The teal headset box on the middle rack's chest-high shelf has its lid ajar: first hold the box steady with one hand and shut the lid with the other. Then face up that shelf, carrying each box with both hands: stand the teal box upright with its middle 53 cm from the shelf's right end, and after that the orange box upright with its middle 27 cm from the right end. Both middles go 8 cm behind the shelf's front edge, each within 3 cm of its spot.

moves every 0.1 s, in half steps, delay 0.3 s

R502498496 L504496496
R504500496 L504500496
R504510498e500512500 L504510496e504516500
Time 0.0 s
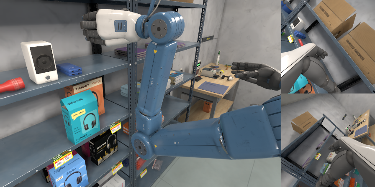C524 R622562460407506537537495593136t521485675i530648677m506649678r482650673l460647646e765611404 L468505428471504595596498530136t521515675i530352677m506351678r482350673l460353646e510614386

R504522498e500524502 L504522496e502528500
R502534498e498536502 L502532498e502538500
R502542498e500542498 L502540498e506548498
R502552498e501550492 L504550498e512558495
R504546496e500546494 L504544496e508554497
R504538496e500542500 L504536494e504546498
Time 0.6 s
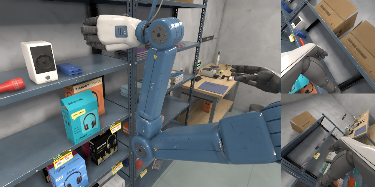C524 R622567460407506537537495593136t521485675i530648677m506649678r482650673l460647646e765616404 L468510427470504595595498530136t521515675i530352677m506351678r482350673l460353646e510619386

R502536496e500538502 L502536494e502542500
R502540496e500540502 L502538496e504546500
R502540496e500542500 L502540498e504546500
R502538498e500540502 L504536498e502542500
R502536498e500538502 L504536496e502542500
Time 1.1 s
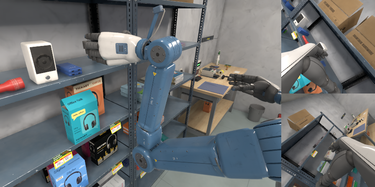C524 R622579460407506537537495593136t521485675i530648677m506649678r482650673l460647646e765628403 L468523427471504595596498530136t521515675i530352677m506351678r482350673l460353646e511632386

R504538498e500540500 L504536496e504544500
R504540496e500540500 L504538496e504544500
R504538496e500538502 L502536496e502542500
R502536496e500540502 L502536496e502544500
R502536498e500540502 L502536498e502542500
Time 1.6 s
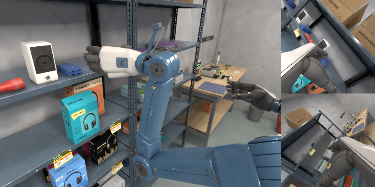C524 R622590460407506537537495593136t521485675i530648677m506649678r482650673l460647646e765640403 L468534428471504595596498530136t521515675i530352677m506351678r482350673l460353646e511643386

R502538498e500540502 L504538498e502544500
R502538498e500540502 L504536496e502542500
R502532496e500536504 L504530496e498536502
R504520496e499526508 L504518496e496524506
R504508498e500514506 L502508496e498514504
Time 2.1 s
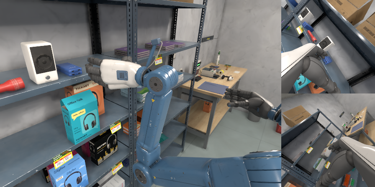C524 R622601460407506537537495593136t521485675i530648677m506649678r482650673l460647646e765651403 L468545428471504595596498530136t521515675i530352677m506351678r482350673l460353646e511654386

Re500502502
R502498496
L504498496
hold
hold
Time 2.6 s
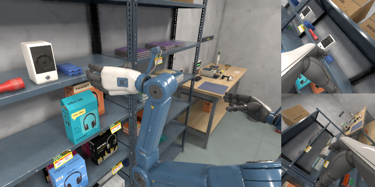C524 R622606460407506537537496593136t521484675i530648677m506649678r482650673l460647646e765656404 L468550428470504595595498530136t521515675i530352677m506351678r482350673l460353646e510659387

Rt515510503i501507497m500503500
Rt560546498i502521491m500515497r499508498l499502499
Rt583588476i505539477m500543487r498517494l495509494
Rt560617446i507543467m500557473r495540479l489519486
Rt497615434i505529475m501539479r494543472l487520483
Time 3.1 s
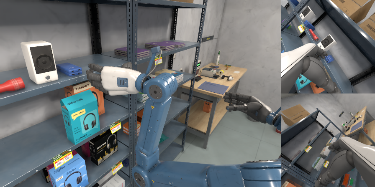C524 R622607460407506537537496593136t533491677i530653675m506651678r482650673l460647646e765656404 L468550428471504595596498530136t521515675i530352677m506351678r482350673l460353646e510659386

Rt470574455m501518486r496525482l489518482
Rt474532481i501507492m500509491r498513488
Rt489510493i501506493m500508492r499508493l497506492
R500498498t495503499r499506494 L502498496t500499500i500501500m500501500r500501500l500501500
R482502499499496490500t501499501i501505494l498505494 L492514493498504504500t500496501i500504501m500504500r500505500l500503502
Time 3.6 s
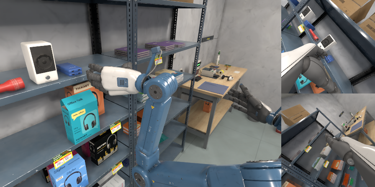C524 R622607460407506537537496593040t586643608i537696647m506711651r476698645l446669628e765656404 L468550427471504595596498530136t521515675i530352677m506351678r482350673l460353646e510659386

R456506501498492478500t502499500i501505494l499504496e470466550 L477536490494510506500t500493501i500507501m500508500r500508500l500505503
R426508502499488464500l499503496e452444579 L457558483489516507500t500491501i500509501m500510500r500510500l500507504
R402512503499482454500t497501499l499503496e433424595 L442572474485520507500t500490500i500510500m500510500r500510500l501506503
R387514503502476448500t497501500i500504495l500501499e422408598 L432576465485522507500t500490500i500510500m500510500r500510500l501506503
R382516501504470444500i500504495e413400592 L431574459488524505500t500495501i500501500m500502500r500505500l500505502
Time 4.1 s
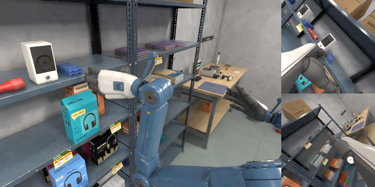C524 R617608460407513535534494594041t582646606i537699644m506718644r475705639l443674622e762653409 L466554427474506596596501526134t522511676i530356678m506356678r482355673l460356648e510663383

R380514499506466444500l501500500e405394583 L431570459488524503500t500499500i500499500m500501500r500501500l499500500
R380514499508464446500l500501498e398388574 L431568459488526501500t500498500i500502500m500503500r500502500l500501500
R380514499510464451500i501504495e393394562 L427566462490528497500t500493500m500503500r500502500l500502501
R378512497509462455500l499501498e386404548 L420566468494528496500t500481501i500509501m500506500
R376512495511458459500e381412535 L415564478496530496500t499500500i500500499m500501500
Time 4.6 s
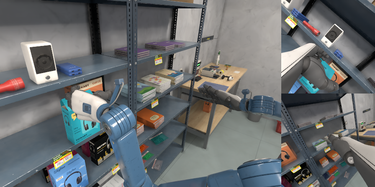C524 R583615460420558512501481598041t579647605i537700642m506718645r475705639l444675621e740630433 L447578418498518598600508501112t522499677i530366678m506366678r482367673l460364651e510676365

R376512495513458463500i500504494l499502497e378420525 L413564487498530496500i500499499
R376514493514458471500e377440513 L412564499500532494500t500510499
R376512491516456477500l500503497e375450503 L411562509503532492500
R378512491517456485500e378466493 L416560522503530492500
R379516489521456492500l499503496e381468487 L422560528505526492500e460458497
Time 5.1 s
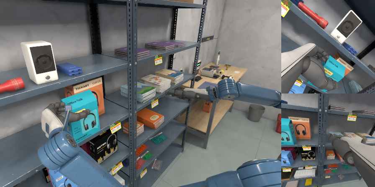C524 R550622459449586492455481587041t579647605i538702641m506718645r475705638l444672624e709604445 L426597412528521594595505470103t521495677i530370678m506370678r482369673l460367653e503676354

R381518487524456496500l499502497e387438479 L435554531507522492500e462462503
R385520487526458500500l500500499e388450473 L448552530505518492500
R390510490528462506500l500499501e396486468 L460534525504512496500
R401514486529466510500e404522469 L473526518502508498500e478474500
R417514488529472512500e420532470 L489516513
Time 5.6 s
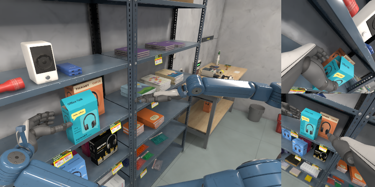C524 R517628456468594489419479555041t579647605i537702641m506718645r475705638l443676620e677589443 L406613418555513582583501444106t521497677i530370678m506370678r482369673l460367653e492665352

R431506491527476512500 L500498504
R448508492521482510500
R458502493517486509500
R476500494511494509500
hold
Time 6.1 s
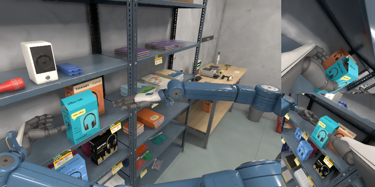C524 R493632454466594502408466521041t579647605i537702641m506718645r475705638l443675621e654589435 L400619421561510579579500439106t521497677i530370678m506370678r482369673l460367653e487660352

hold
R506498498500500502500
L504496498
R502498496
hold
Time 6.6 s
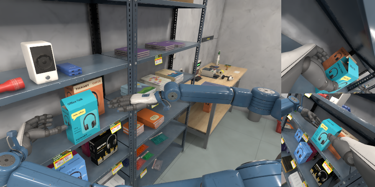C524 R488632454462592506409461515041t579647605i537702641m506718645r475705638l443675621e649592433 L400619421560510579580500440106t521497677i530370678m506370678r482369673l460367653e487661352

hold
R504496496
R506494494 L506492496
R508494495
L504494496
hold
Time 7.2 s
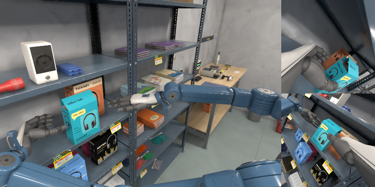C524 R488633454462592506409461515041t579647605i537702641m506718645r475705638l443675621e649592433 L400619422560510579580500440106t521497677i530370678m506370678r482369673l460367653e487661352

hold
R494500498 L515498515t500497500i500505500m500503500r500503500l500502501
R486502497502500504500 L528500532t500495500i500506500m500505500r500505500l500504501
R480504496502502506500 L539500547i500507500m500505500r500505500l501504501
R478506498502502506500 L542498551t500495500i500506500m500505500r500505500l500503501
